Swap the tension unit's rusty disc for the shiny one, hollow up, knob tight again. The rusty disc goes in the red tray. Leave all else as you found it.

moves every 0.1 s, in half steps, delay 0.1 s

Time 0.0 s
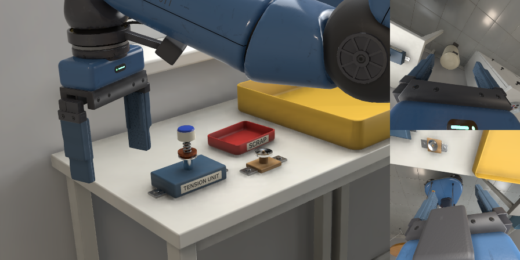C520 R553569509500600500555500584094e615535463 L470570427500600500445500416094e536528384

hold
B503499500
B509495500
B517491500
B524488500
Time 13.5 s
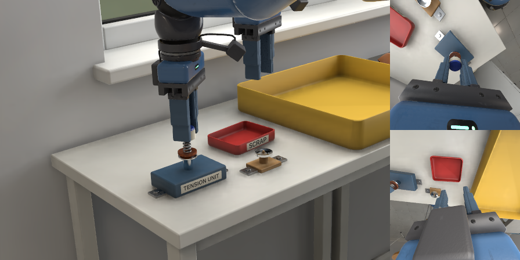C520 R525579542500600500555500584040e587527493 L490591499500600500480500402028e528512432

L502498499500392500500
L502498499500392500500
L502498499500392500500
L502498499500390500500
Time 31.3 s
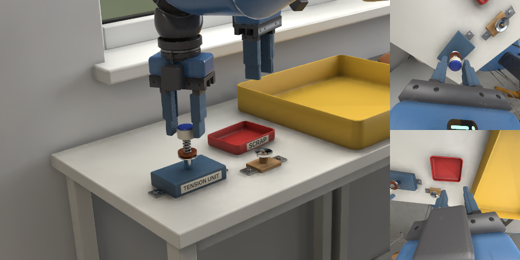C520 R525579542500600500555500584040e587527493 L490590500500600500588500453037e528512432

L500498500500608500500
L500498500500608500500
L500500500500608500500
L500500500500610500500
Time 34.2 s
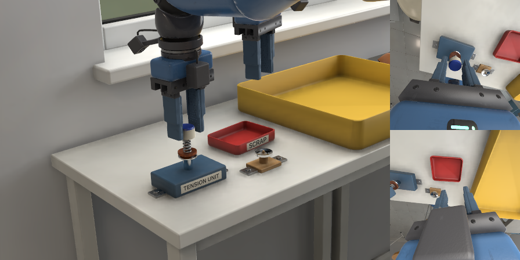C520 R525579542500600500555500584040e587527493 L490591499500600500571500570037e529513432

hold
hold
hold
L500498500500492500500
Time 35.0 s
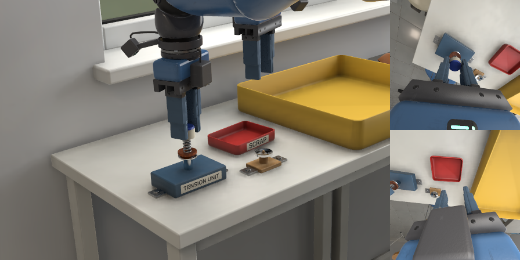C520 R525579542500600500555500584040e587527493 L490591499500600500544500590028e529513432

L500498500500392500500
L500498500500392500500
L500496500500392500500
L500496500500392500500
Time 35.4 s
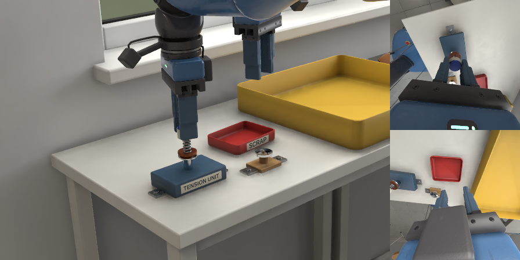C520 R525579542500600500555500584040e587527493 L490591499500600500474500597028e529512432

L500496500502392499500
L500496500502392499500
L500496500500392500500
L500496500500390500500
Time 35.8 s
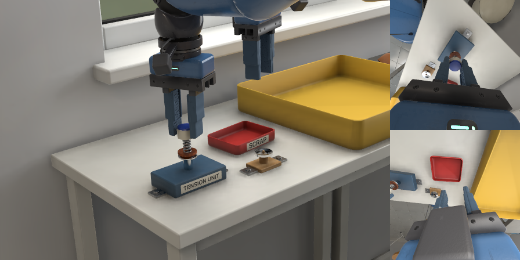C520 R525579542500600500555500584040e587527493 L490590499500600500407500538028e529512432

L500496500500390500500
L500496500500392500500
L500496500500392500500
L500494500500392500500
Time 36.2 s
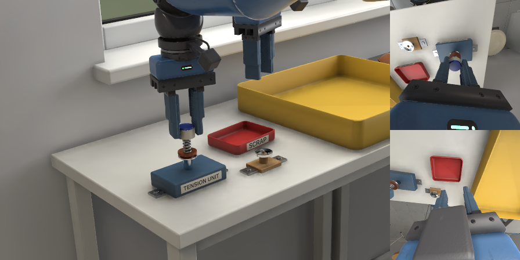C520 R525579542500600500555500584040e587527493 L490590499500600500410500457028e529512432

L500494500500392500500
L500494500500392500500
L500494500500392500500
L500494500500392500500
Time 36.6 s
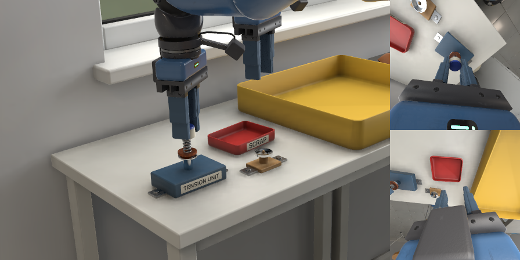C520 R525579542500600500555500584040e587527493 L490590499500600500470500405028e529512432

L500494500501392502500
L500494500501392502500
L500494500500390500500
L500494500500392500500
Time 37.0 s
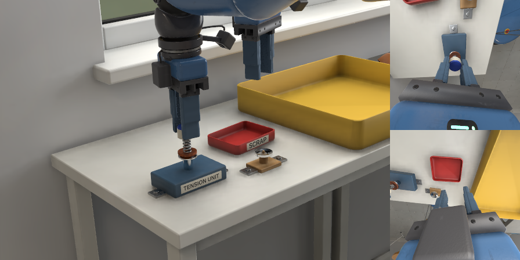C520 R525579542500600500555500584040e587527493 L490590499500600500549500413028e529512432

L500492500500392500500
L500496500500392500500
L502500499500392500500
L502502499500400500500
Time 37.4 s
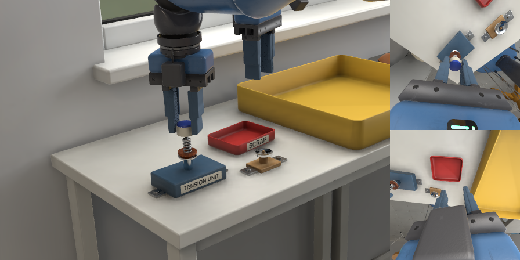C520 R525579542500600500555500584040e587527493 L490589500500600500595500467028e528512432

L502502499498438501500
L500500497498478501500
L500498500500496500500
hold
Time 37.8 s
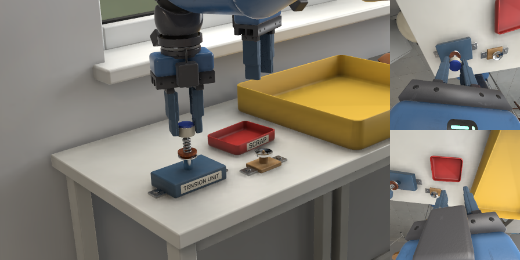C520 R525579542500600500555500584040e587527493 L490589500500600500597500525028e529512432

hold
R488502484 L499482496
R476504468 L496466491
R462506451 L486468475
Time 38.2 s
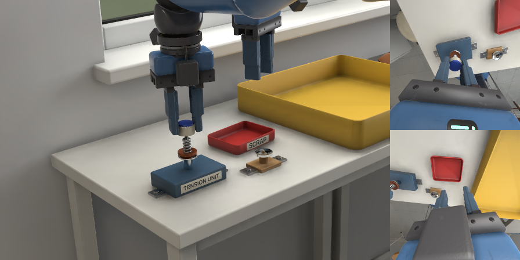C520 R524579541500600500555500584040e587527492 L490588499500600500597500525028e529513431

R450508438 L476478458
R442510426 L463490435
R438510422 L451496419
R438512422 L447500410
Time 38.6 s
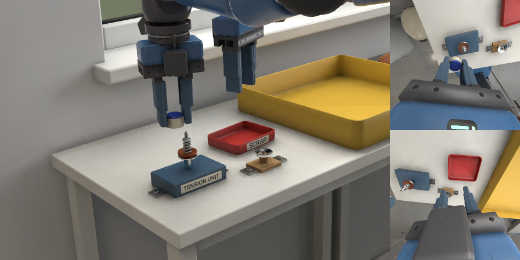C520 R513581528500600500555500584040e583527488 L485583491500600500597500525028e529518424

R436512423 L445500408
R439510423 L447500407
R443510428 L447500410
R452514441 L450500415
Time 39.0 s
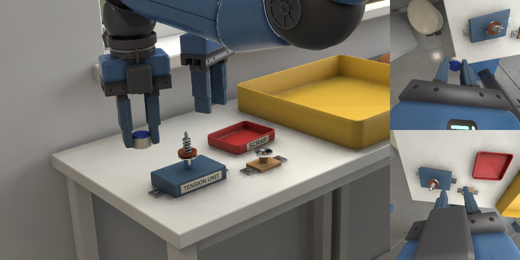C520 R499584511501600500555500584040e575524484 L473583470500600500597500525028e527524412

R462520453 L456500425
R477530470 L466500443
R489540486 L478500461
R496540495 L488498481
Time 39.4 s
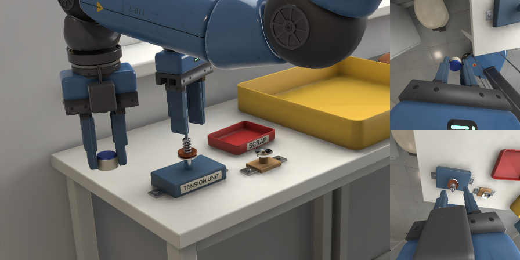C520 R491589500501600500555500584040e568520481 L463583454500600500597500525028e526526404

R499532498
R500518500
hold
L502500499
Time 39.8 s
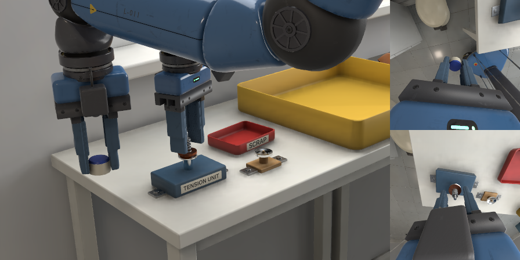C520 R490596499500600500555500584040e566519481 L462583452500600500597500525028e526526404

hold
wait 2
R502500499500500500460
hold
hold
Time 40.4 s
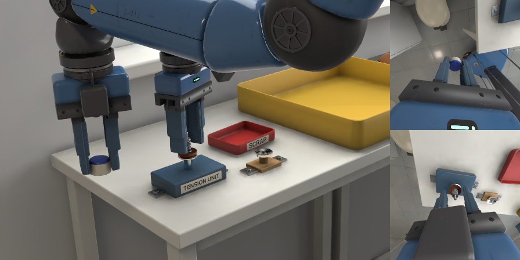C520 R490596499500600500555500584040e566519481 L462583452500600500597500525028e526526403

hold
hold
hold
hold
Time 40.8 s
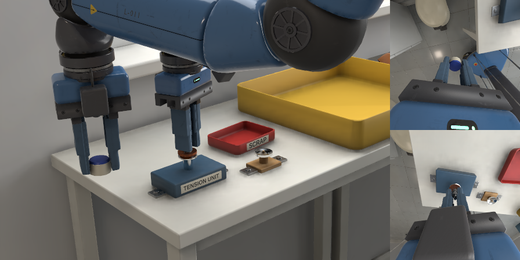C520 R490596499500600500555500584013e566519481 L462583452500600500597500525028e526526403

hold
R501488502
R500468500
R500448500
R502436499
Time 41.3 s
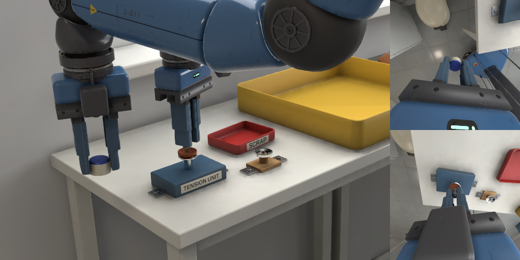C520 R490593499500600500555500584013e567520481 L462583452500600500597500525028e526526403

R512444496
R529468488
R549496478500500500500
R570518470
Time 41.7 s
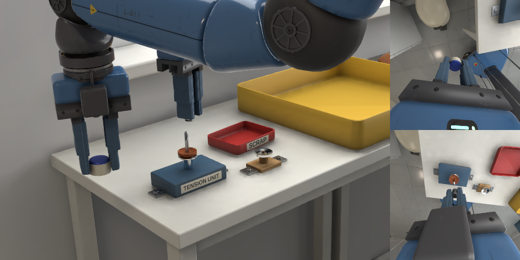C520 R493582498500600500555500584013e571523480 L462583452500600500597500525028e526526403

R577538466
R570558470
R549572478
R523582490
